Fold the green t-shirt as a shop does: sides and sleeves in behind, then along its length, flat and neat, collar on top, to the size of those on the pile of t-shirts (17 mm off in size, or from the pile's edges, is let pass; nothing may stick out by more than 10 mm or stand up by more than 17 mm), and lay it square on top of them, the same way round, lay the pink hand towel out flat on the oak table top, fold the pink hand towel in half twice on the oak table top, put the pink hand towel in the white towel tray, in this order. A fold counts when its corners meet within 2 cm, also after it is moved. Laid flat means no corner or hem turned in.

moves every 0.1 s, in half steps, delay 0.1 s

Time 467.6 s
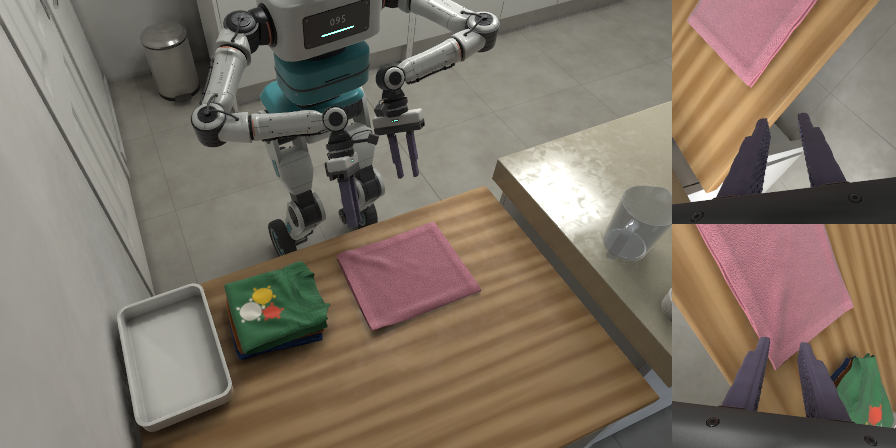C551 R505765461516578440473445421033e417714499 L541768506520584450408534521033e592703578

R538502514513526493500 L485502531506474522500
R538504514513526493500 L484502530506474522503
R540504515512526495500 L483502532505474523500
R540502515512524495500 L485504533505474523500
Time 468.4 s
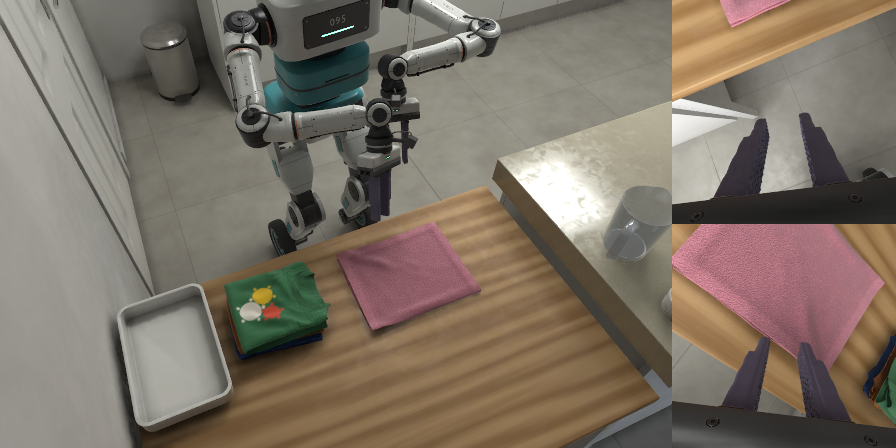C551 R522766468502588452439463430033e444716500 L534769520507593464402500482036e594710582

R550506530513528493500 L489502521505482516500
R554508534515530494500 L490502518503486511500
R559508539515530494500 L491502516502490508500
R558510543514530492500 L492502514502492508500
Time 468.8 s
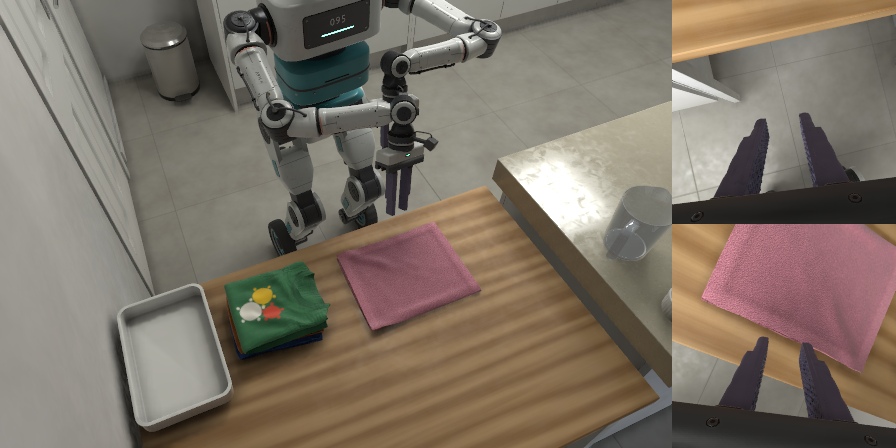C551 R533768475497592462423473442036e459716504 L532770525501594467405491469036e596713585

R557508542514530492500 L494502511502492508500
R554510539513528493500 L495502509501492507500
R545506531510520494500 L496502507502492505500
R531504522507514495500 L497502505502494505500
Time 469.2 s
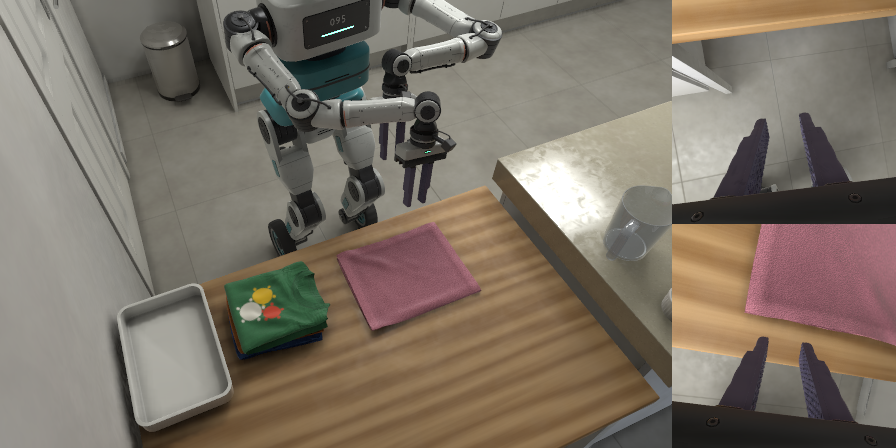C551 R546770484494596473411483458036e476714514 L531770527498595468408485463036e597714587

R518502510504508497500 L498500504
L499500502
hold
hold
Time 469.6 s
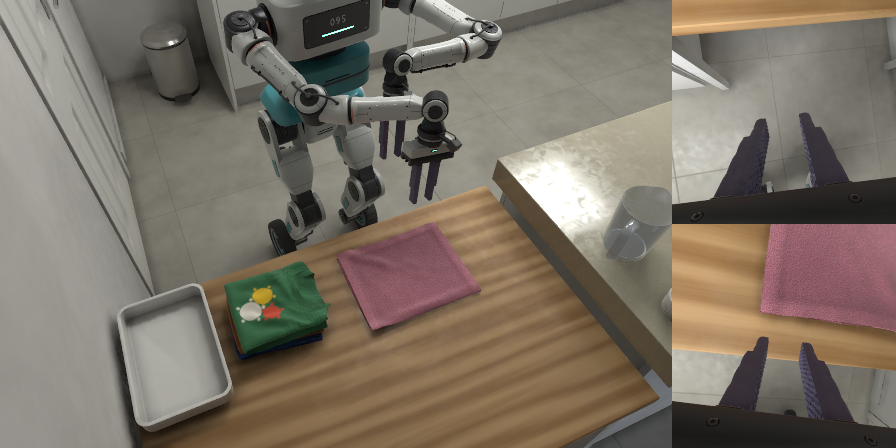C551 R548770486494597475409485461036e479714516 L530770528497595469409484461036e597715587

hold
hold
B502500500
B510500500
B523500500
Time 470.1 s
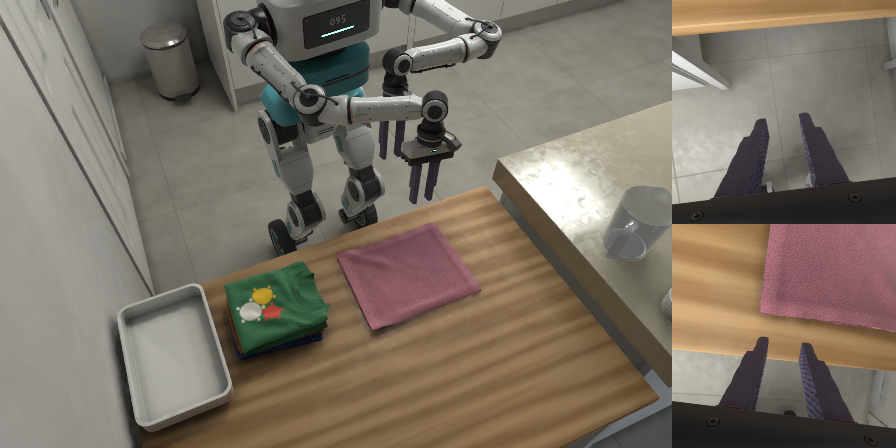C551 R548770485495597475409485461036e479714515 L531770528497595469409484461036e597715587

B536500500
B547500500
B556500500
B561500500
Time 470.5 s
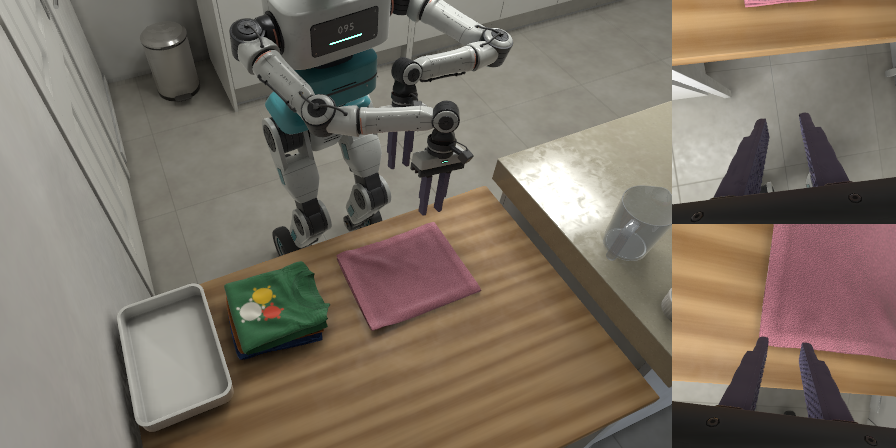C551 R555770473495597475409485461036e485714503 L537770515497595469409484462036e604715574

B563500500
B561500500
B557500500
B549500500
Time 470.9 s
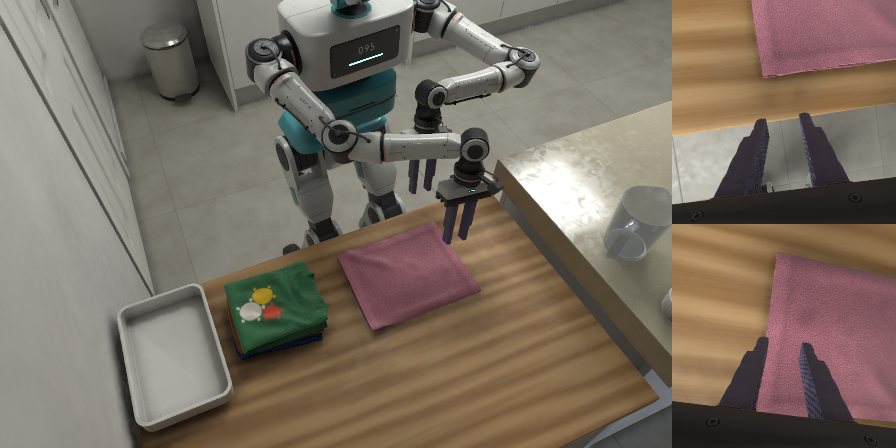C551 R569770446494597475409485461036e501714474 L552770489497595469409484461036e620715545

B540500500
B528500500
B515500500
hold
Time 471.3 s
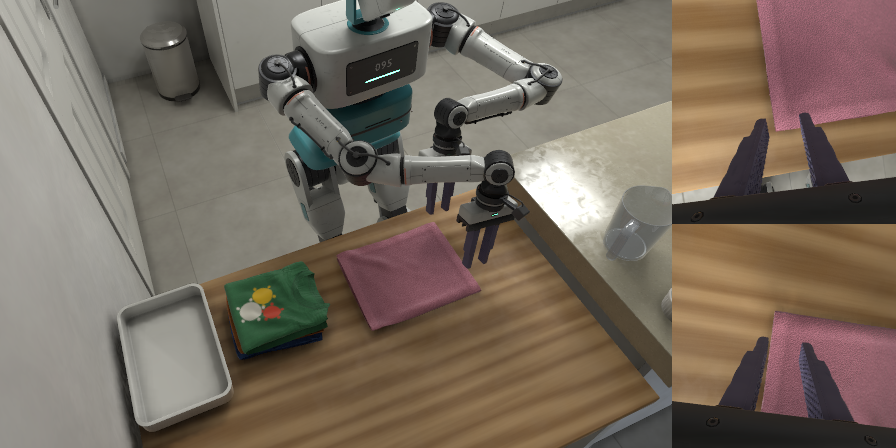C551 R577770433494597475409485461036e507714463 L559770475497595469409484461036e625715535

hold
hold
hold
hold
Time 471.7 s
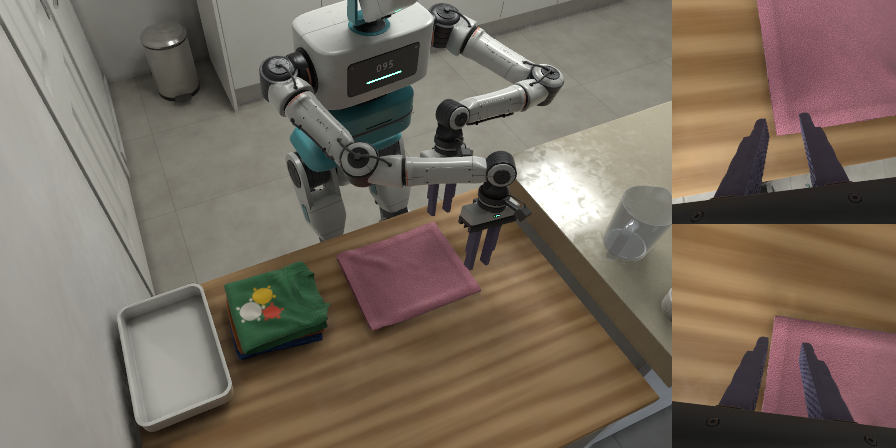C551 R577770433495597475409485461036e507714463 L559770475497595469409484462036e626715534

hold
R500504500 L500504500502500501500
R501510498502500501500 L498510499505502503500
R502518496 L498518499508502507500
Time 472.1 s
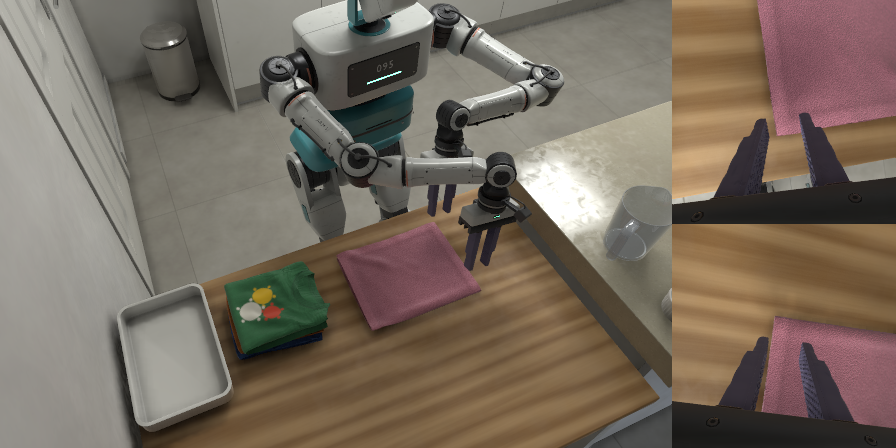C551 R577771432494597475409485461036e507714462 L559771475496595470409484461036e626715534

R500522496504500502500 L498522499510502507500
R500524496504502502500 L499526497511502508500
R503526495504502502500 L497528496513502509497
R503528495504500502500 L498528499513504509500
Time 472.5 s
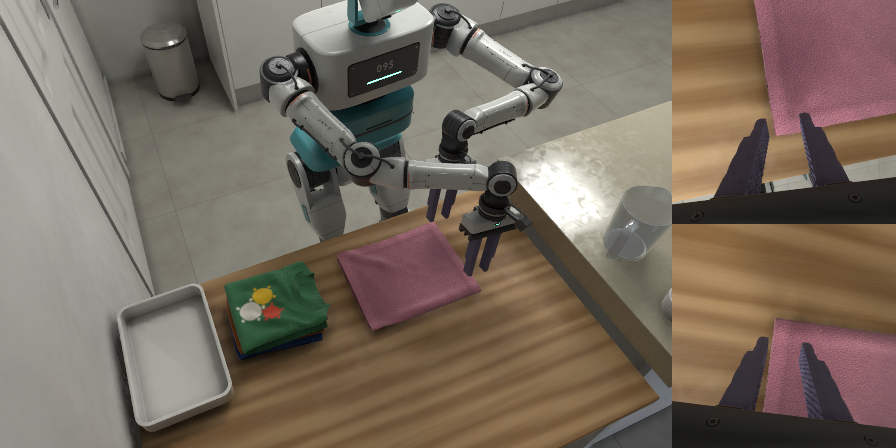C551 R577776431493597478409485462036e509714464 L559776474490597478409482462036e625717534

R501528494504500502500 L498528499513504509500
R502528496504500502500 L498528499511502508500
R501528498 L498528499511502506500
R501526498502500501500 L500526500
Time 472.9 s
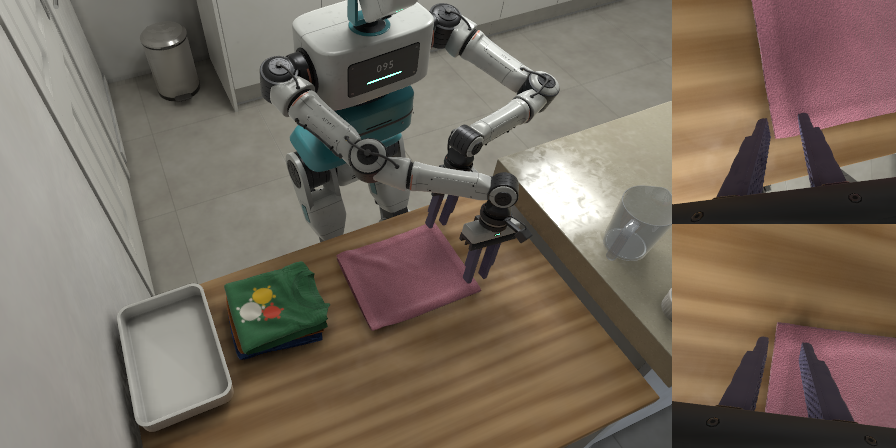C551 R578782430491598481409484461036e512715467 L558782474483598487410479462033e624720534

R499524497 L500524500
R501516498 L500520500
R500512500500500500494 L501514498500500500496
R498506499 L498506499
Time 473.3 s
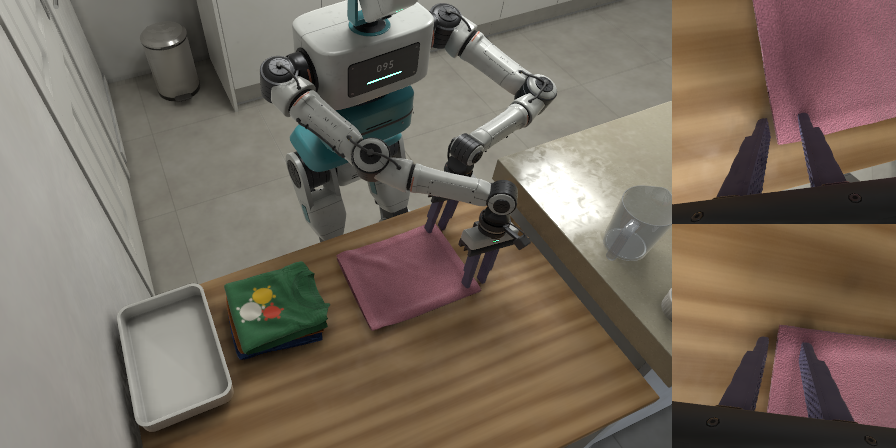C551 R578786430491598481409484461036e514716469 L558787474483598489410480462033e623723534

R496504498500500500490 L496506498500500500492
R496502498 L495506497
R496502498500500500496 L495504497499500502496
R495502497
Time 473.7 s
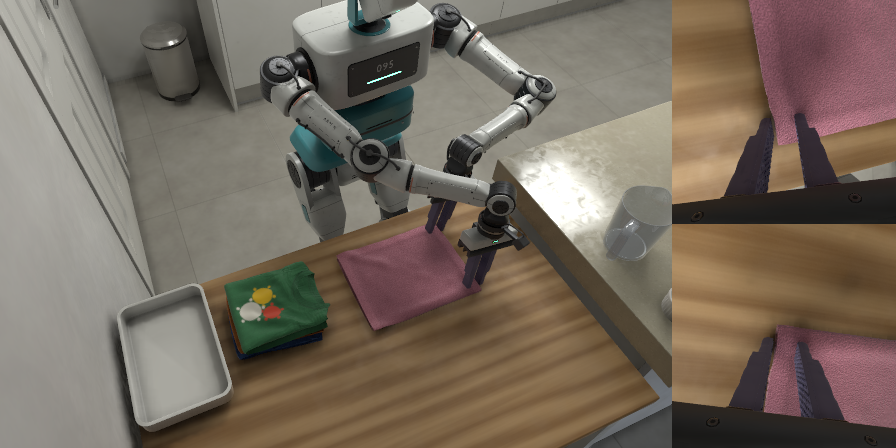C551 R577787430491598481409484461022e513717469 L558787474482598489410480462021e623723534

R495502497500500500496 L495502497500500500495
R495502497 L495502497
R495500497500502500495 L494502499500500500496
R495500497 L496502500
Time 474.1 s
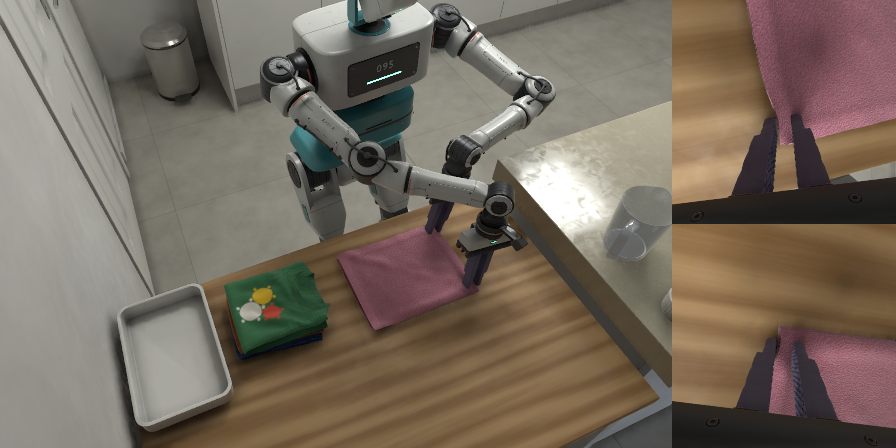C551 R576786429491598481409484462014e511717467 L557787473482598489410479462014e622723533

R495502497500500500496 L496502500500500500495
R495502497 L494502499
R495502497500500500495 L494502499500500500495
R495502497500500500495 L496502500500500500495
